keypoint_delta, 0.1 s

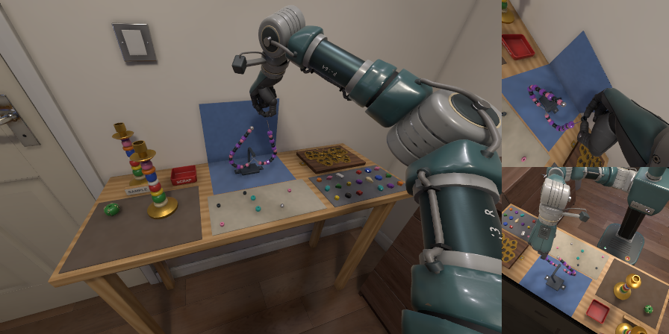R 48 177 540, 27 96 6, -52 9 85, 0, tips 18 35 106, 19 56 108, 7 44 66, -10 42 59, -22 41 53. Base. Head -18 33. Camera 401, 0 55 83, 100 0 0

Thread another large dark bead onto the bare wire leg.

R501503501498500504502499496t500502499i500497499m500500499r500500500l500500500 B500500500
